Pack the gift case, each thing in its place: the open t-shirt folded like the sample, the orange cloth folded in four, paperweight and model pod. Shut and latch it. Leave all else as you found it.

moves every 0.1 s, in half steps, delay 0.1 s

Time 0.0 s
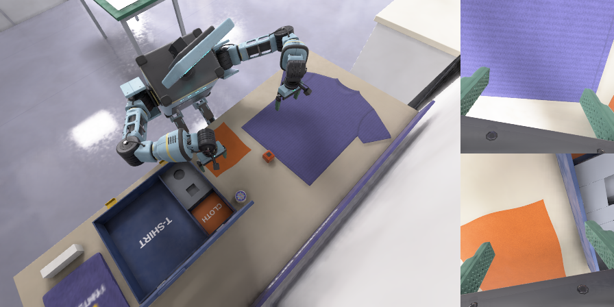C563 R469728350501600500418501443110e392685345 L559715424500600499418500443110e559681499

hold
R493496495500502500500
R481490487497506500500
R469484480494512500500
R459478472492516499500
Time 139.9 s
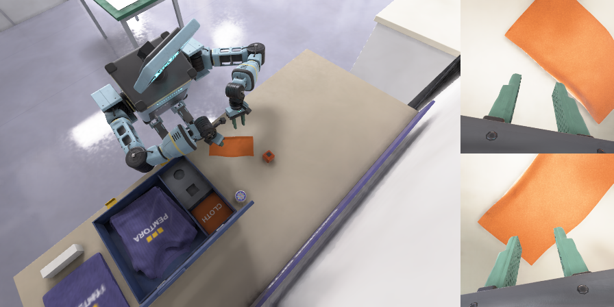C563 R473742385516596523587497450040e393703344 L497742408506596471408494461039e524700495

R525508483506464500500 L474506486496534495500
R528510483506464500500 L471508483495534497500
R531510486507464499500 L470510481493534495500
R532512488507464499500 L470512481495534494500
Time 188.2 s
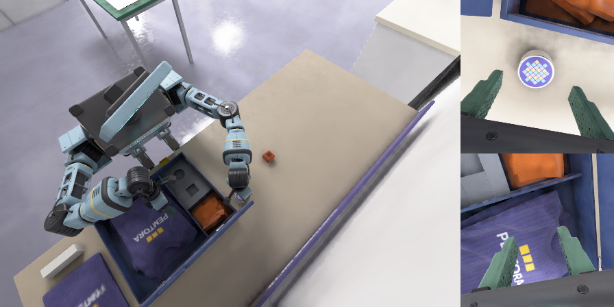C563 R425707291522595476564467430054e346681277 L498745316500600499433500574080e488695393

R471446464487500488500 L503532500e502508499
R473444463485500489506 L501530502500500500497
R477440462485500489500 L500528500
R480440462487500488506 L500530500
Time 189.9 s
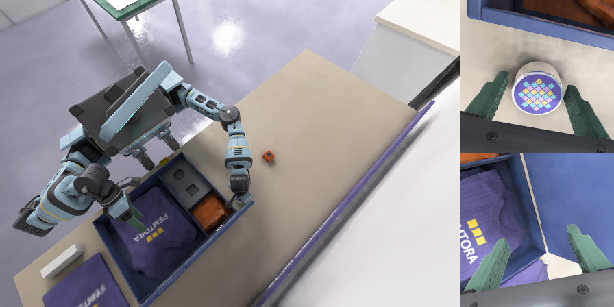C563 R417681275538582457555443439070e331672277 L499758316500600500433500574062e489701393

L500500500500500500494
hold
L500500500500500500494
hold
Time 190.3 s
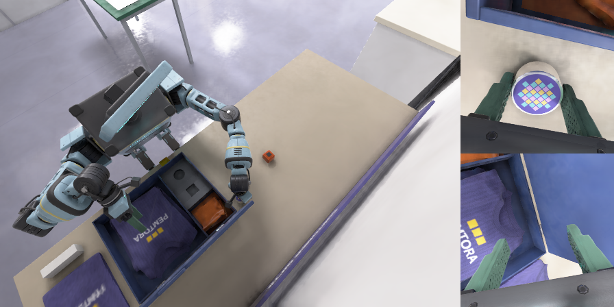C563 R417681275538582458555443439070e331672277 L499758316500600500433500574055e489701393

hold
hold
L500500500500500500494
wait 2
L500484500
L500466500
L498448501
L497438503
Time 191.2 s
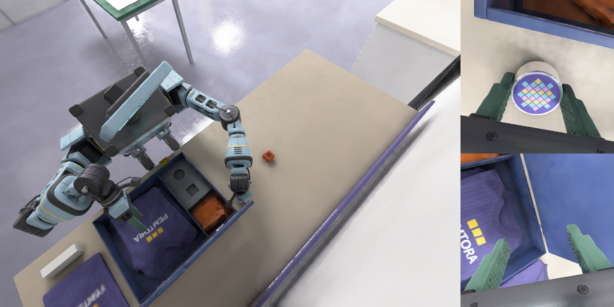C563 R417681275538582458555443439070e331672277 L499752316500600499433501574056e489698393

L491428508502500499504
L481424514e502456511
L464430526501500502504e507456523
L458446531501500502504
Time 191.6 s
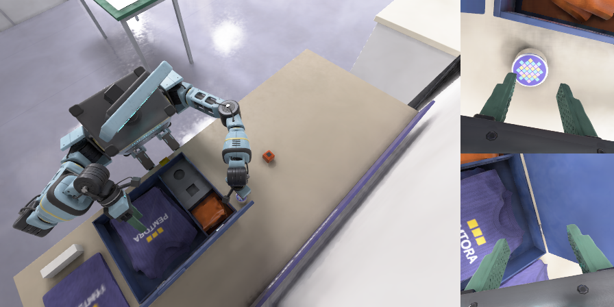C563 R417681275538582458555443439070e331672277 L495738318501600500433501574048e490690396

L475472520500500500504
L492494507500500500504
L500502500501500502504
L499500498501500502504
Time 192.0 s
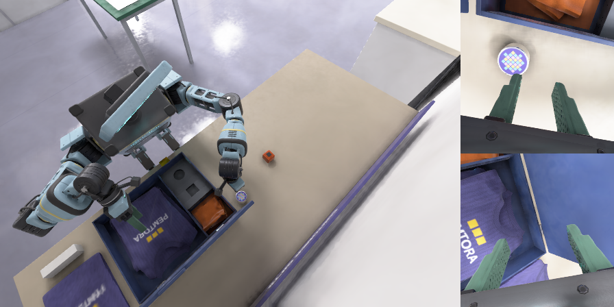C563 R417681275538582458555443439070e331672277 L491733322500600500433500574034e491688399

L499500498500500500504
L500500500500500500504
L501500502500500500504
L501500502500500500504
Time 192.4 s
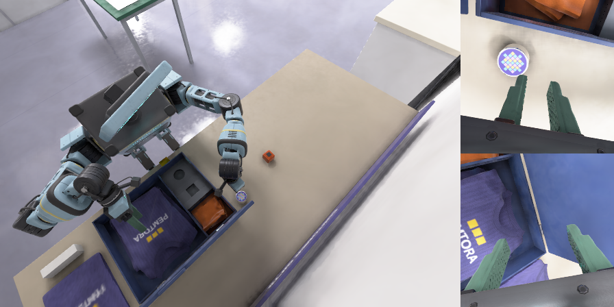C563 R417681275538582458555443439070e331672277 L491732322500600500433500574022e491688399

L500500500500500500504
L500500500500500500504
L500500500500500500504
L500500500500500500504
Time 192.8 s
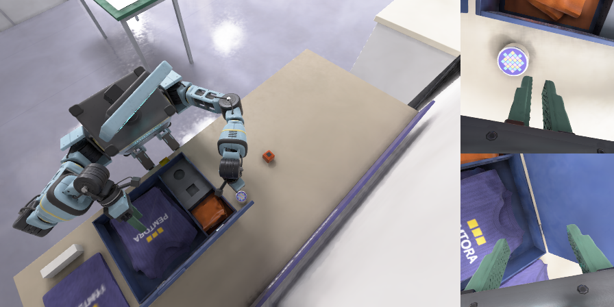C563 R417681275538582458555443439070e331672277 L491732322500600500433500574010e491688399

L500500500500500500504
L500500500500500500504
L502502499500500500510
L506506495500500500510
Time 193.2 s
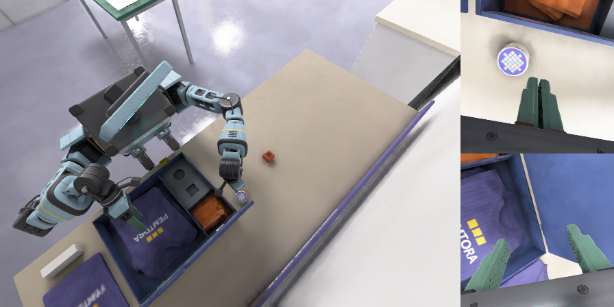C563 R417681275538582458555443439070e331672277 L491732322500600500433500574002e491688399

L511512491500500500528
L515518490
L518524487500500500540
L519528486500500500528
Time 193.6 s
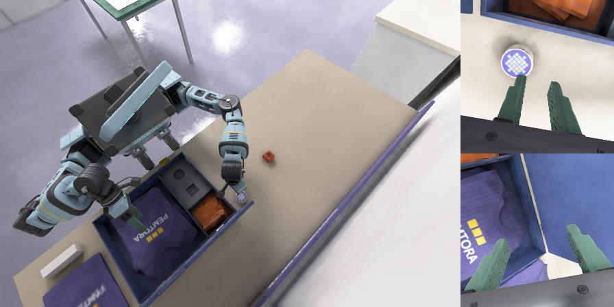C563 R417681275538582457555443439070e331672277 L493735320500600500433500574042e490690396

L517530485500500500531
L514528488
L513530491
L513532491
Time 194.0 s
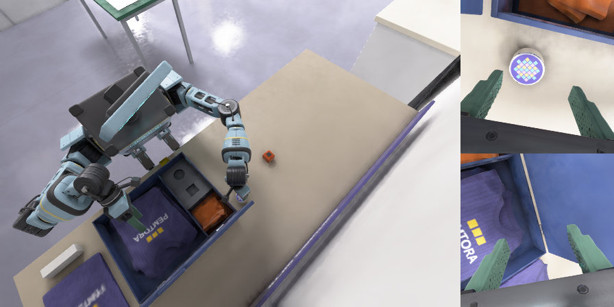C563 R417681275538582457555443439070e331672277 L497742317500600501433499574080e489694394

L512534492
L509536495
L507536496
L503536497
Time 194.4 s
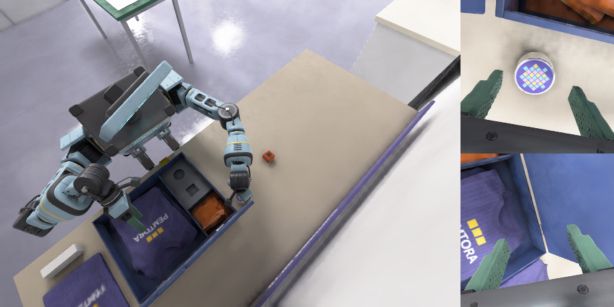C563 R417681275538582457555443439070e331672277 L499749316500600500433500574080e488698392

L499534498499500498497e502510499
L497534500
L498532501
L501526502
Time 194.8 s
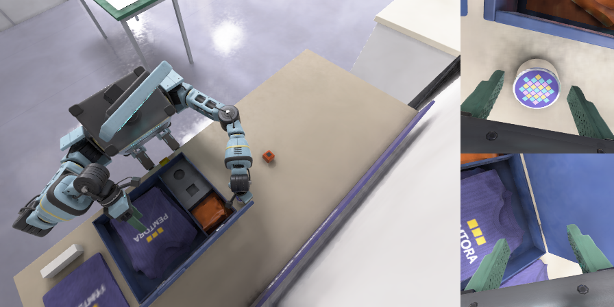C563 R417681275538582457555443439070e331672277 L499757316501600500433500574077e489701392

L503516500
L500508500
hold
hold
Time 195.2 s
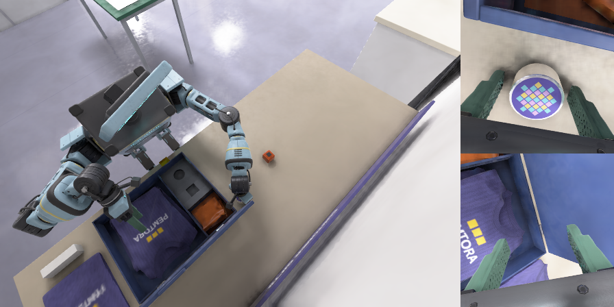C563 R417681275538582458555443439070e331672277 L499760316501600500433500574077e489702392

L500500500500500500460
L500500500500500500460
L500500500500500500460
L500500500501500502490
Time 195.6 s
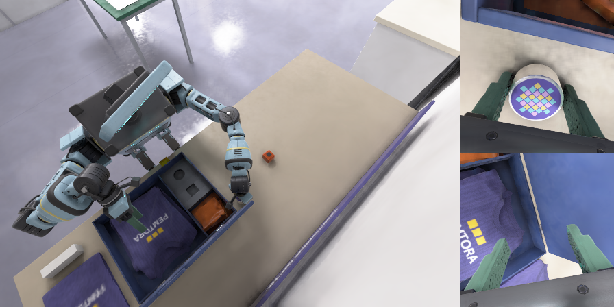C563 R417681275538582458555443439070e331672277 L499760316501600500433500574055e489702392

L500500500501500502490
L500500500500500500490
hold
hold
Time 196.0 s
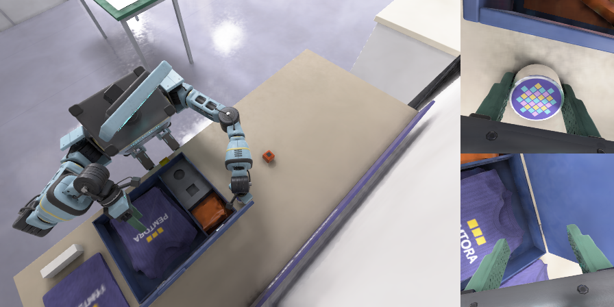C563 R417681275538582458555443439070e331672277 L499760316500600500433500574055e488702392

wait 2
L500498500
L500496500
L500492500
L500488500
L500488500
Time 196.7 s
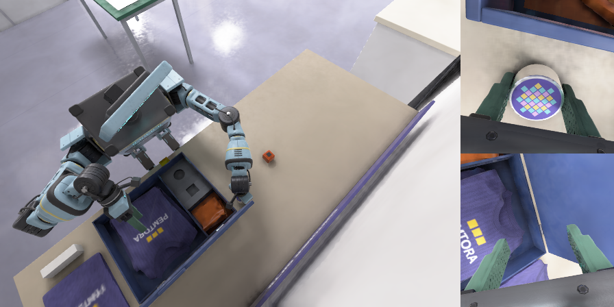C563 R417681275538582458555443439070e331672277 L499759316500600500433500574055e488702392

L500490500
L500492500
hold
hold
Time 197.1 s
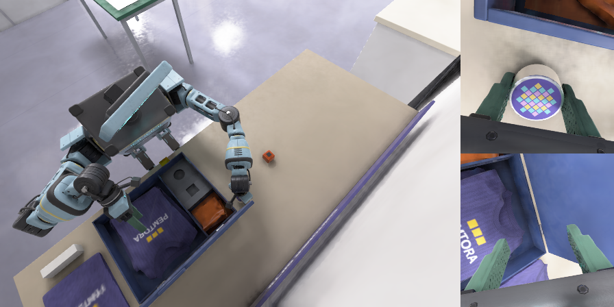C563 R417681275538582458555443439070e331672277 L499758316500600500433500574055e488701392

hold
L500486500
L500474500
L498464501
L498460504
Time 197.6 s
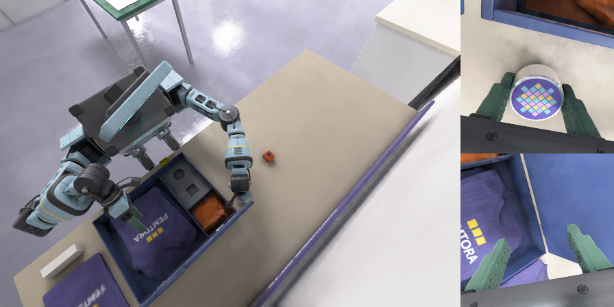C563 R417681275538582458555443439070e331672277 L499753316500600500433500574055e489699392

L497454505
L492448507e501468504
L482442513e505462514
L472442522
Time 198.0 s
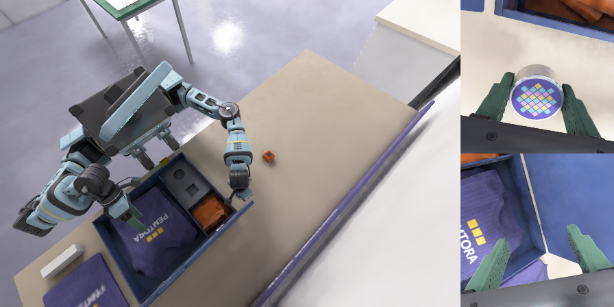C563 R417681275538582458555443439070e331673277 L498744317500600500433500574055e489693394

L460450530
L451462532
L446476532
L443486529
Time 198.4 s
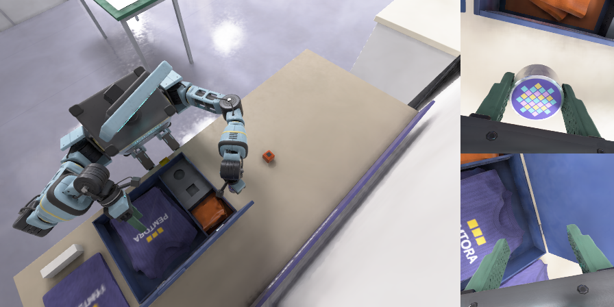C563 R417681275538582458555443439070e331672277 L489734323501600500433500574055e492689401

L439490524e505486514
L433492524
L428494524
L426496522
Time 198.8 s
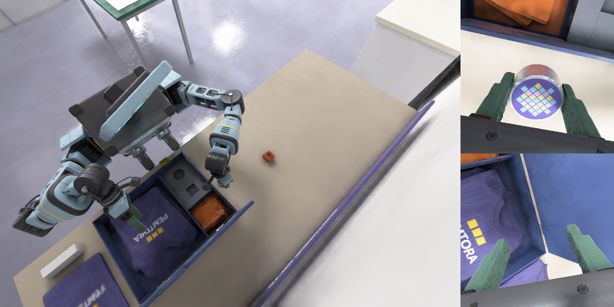C563 R417681275538582458555443439070e331672277 L475732329501600500433500574055e493687404

L428496521
L428496521
L428496521e492488491
L429498520e492486491
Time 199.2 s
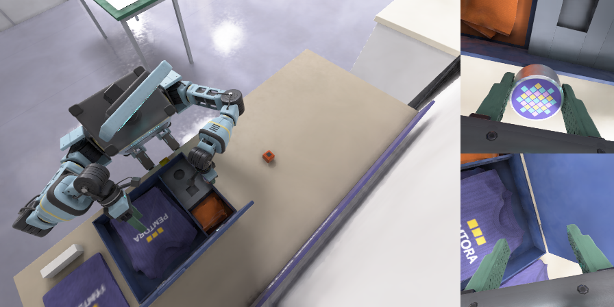C563 R417681275538582458555443439070e331672277 L457732334501600500433500574055e492685402

L426500519e490490485
L425502518e487494479
L426504519e486494478
L428504518e482492473
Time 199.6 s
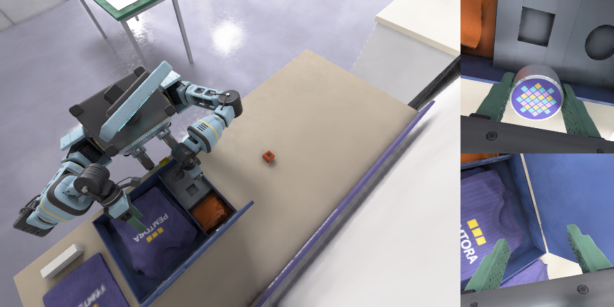C563 R417681275538582458555443439070e331672277 L440733338501600500433500574055e489683398

L431508518e483494475
L436510519e485498476
L449512518e486496481
L461516516
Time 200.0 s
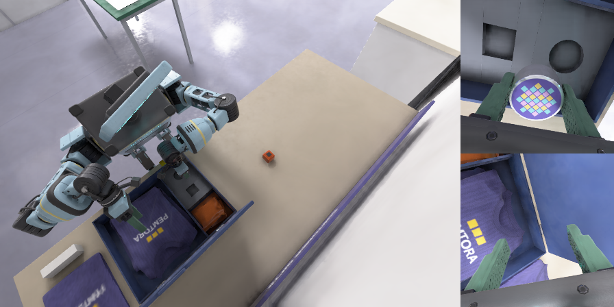C563 R417681275538582458555443439070e331672277 L428735342501600500433500574055e485682392

L471524515
L477530513
L481530512
L487524509
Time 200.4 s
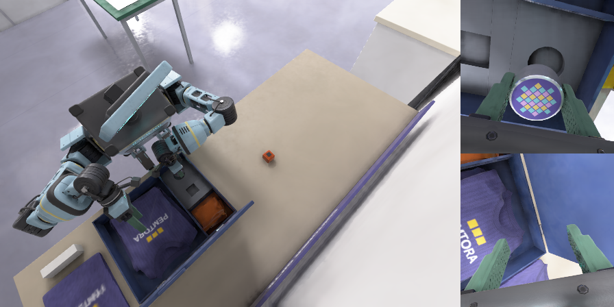C563 R417681275538582458555443439070e331672277 L422740345501600500433500574055e484685390

L494514505
L498502501498500501500
L500498500
hold
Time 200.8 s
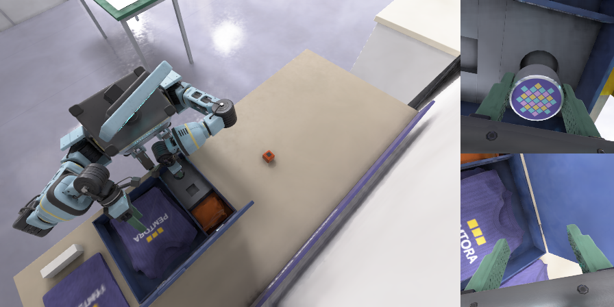C563 R417681275538582458555443439070e331672277 L420743345500600500433500574055e484686389

L500500500
L500506500
L497512500
L497516500
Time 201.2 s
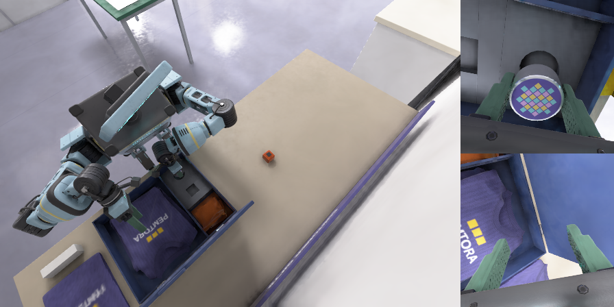C563 R417681275538582458555443439070e331672277 L420745345500600500433500574055e484687389

L497516500
L498518501
L498518501
L497516500
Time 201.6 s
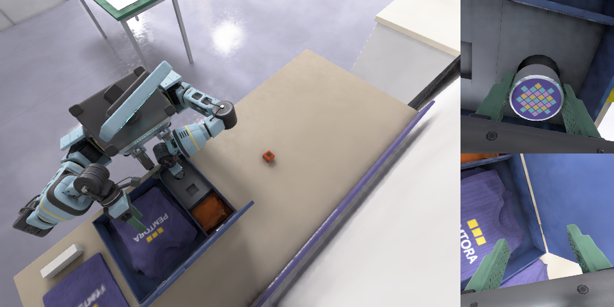C563 R417681275538582458555443439070e331672277 L420749346500600500433500574055e484689388

L497512500
L498508501
L498502501
hold
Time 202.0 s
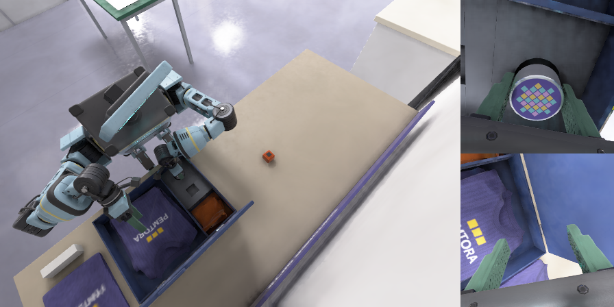C563 R417681275538582458555443439070e331672277 L419751346500600500433500574055e484690388

hold
L499500498
L499502498
L499504498
L499504498
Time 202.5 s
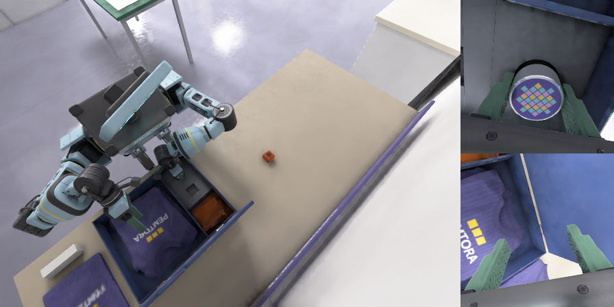C563 R417681275538582458555443439070e331672277 L419751345500600500433500574055e484691388

hold
L500500500
L500500500
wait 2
L500500500
L500502500
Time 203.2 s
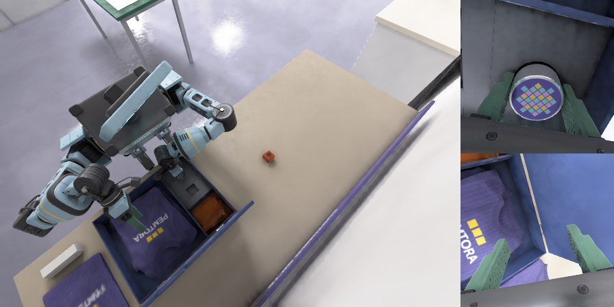C563 R417681275538582458555443439070e331672277 L419752345500600500433500574055e484691387

L500506500
L500506500
L500506500
L500504500
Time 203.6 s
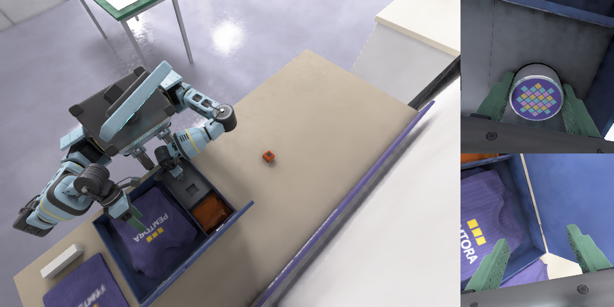C563 R417681275538582458555443439070e331672277 L419753345500600500433500574055e484692387

hold
hold
L500502500500500500510
L500502500500500500503e500496500
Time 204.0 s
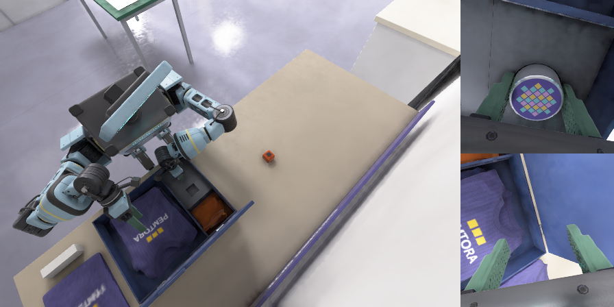C563 R417681275538582457555443439070e331672277 L419754345500600499433501574060e484692387

L500502500501500502505e496494498
hold
L500502500500500500500
hold
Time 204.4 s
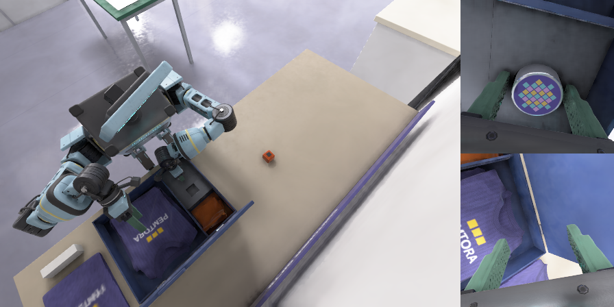C563 R417681275538582458555443439070e331673277 L419754345500600500433500574065e484691387

hold
hold
L500482500
L500462500
L503448500
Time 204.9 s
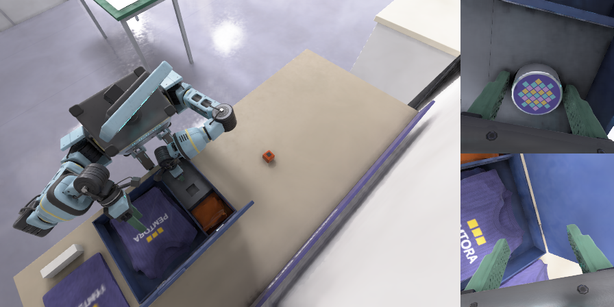C563 R417681275538582458555443439070e331673277 L419751345500600500433500574065e484689387

L510440502
L538434507
L569436512500500500503
L585454515e538484568
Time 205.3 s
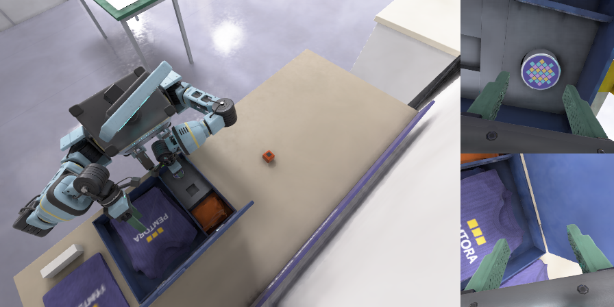C563 R417681275538582458555443439070e331673277 L425738346500600500433500574066e488683395

L588474516e538492570
L593482514
L600486516502502499500
L604490518
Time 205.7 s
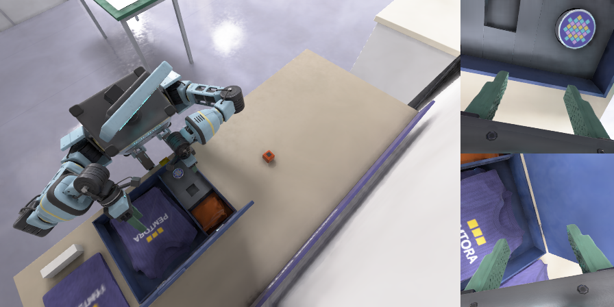C563 R417681275538582458555443439070e331673277 L445731350500600500433500574068e496684411

L607492518500500500503
L607492518500500500500
L605496517e515508559
L605500520500502497500e511506555
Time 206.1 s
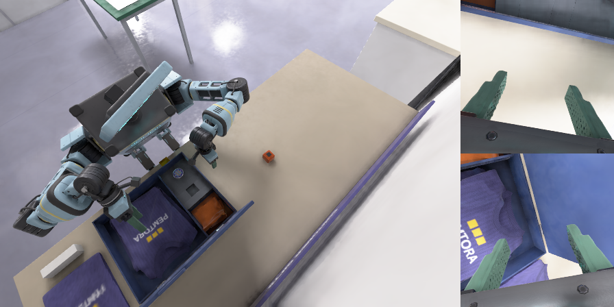C563 R417681275538582458555443439070e331672277 L468729354499600500434500575071e500687425

L604500521e508508549
L602502522502502499500e507512544
L603504524502502499503e505510539
L605508525
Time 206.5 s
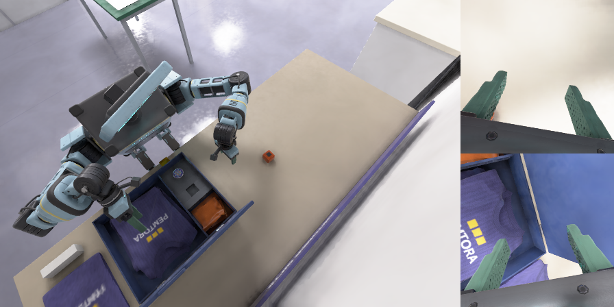C563 R417681275538582457555443439070e331673277 L491730359500600500435500576072e502689435

L602508525499502498500
L599510525
L598512523500502500500
L596514522e501506504
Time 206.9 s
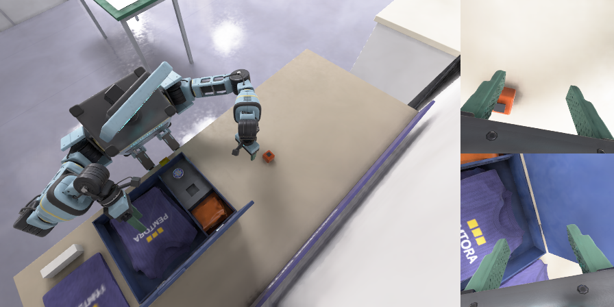C563 R417681275538582457555443439070e331673277 L516732365499600500436500577074e502692440

L589520520500502497500e501506502
L574528518500502497500e500508500
L560536514e502510499
L546536510499502498500
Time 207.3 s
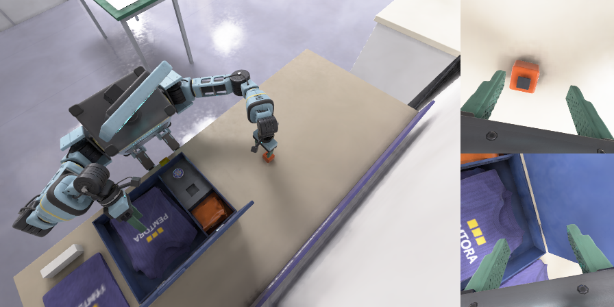C563 R417681275538582458555443439070e331673277 L533738369499600500437500578074e502694440

L534528508
L520516504
hold
hold
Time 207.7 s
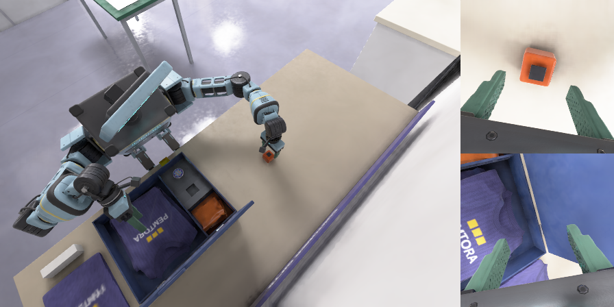C563 R417681275538582457555443439070e331673277 L537742371500600499438500578074e503696439

hold
L498510501
L497520500500502500497
L497528500
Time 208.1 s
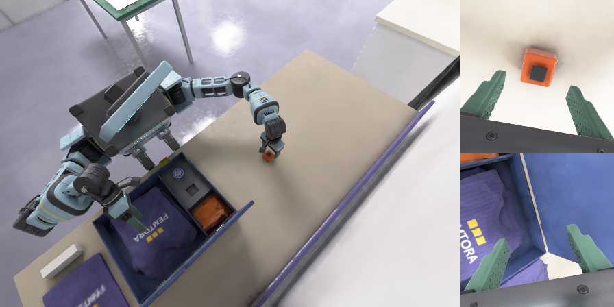C563 R417681275538582457555443439070e331673277 L537744371500600499438500579071e503697440

L497532500
L497536500
L500536500500500500495
L500534500
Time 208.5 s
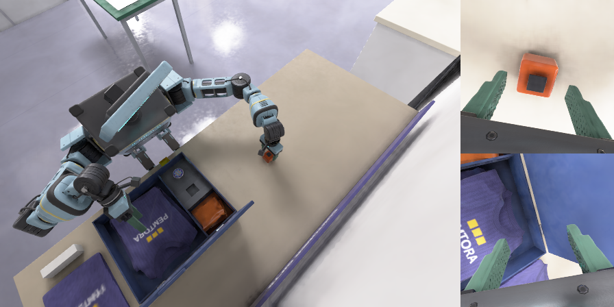C563 R417681275538582458555443439070e331673277 L537751370500600500439500579066e503700440

L500534500
L500530500
L500524500
L500512500
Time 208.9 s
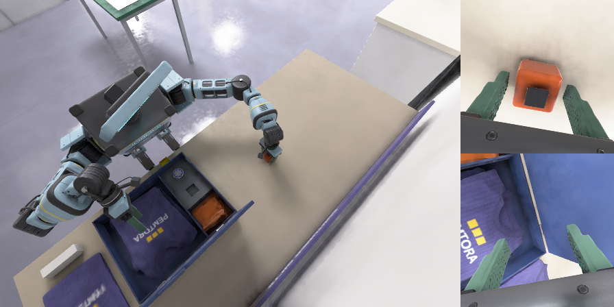C563 R417681275538582458555443439070e331673277 L537757370500600500438500579066e503703440

L500504500500500500497
hold
hold
hold
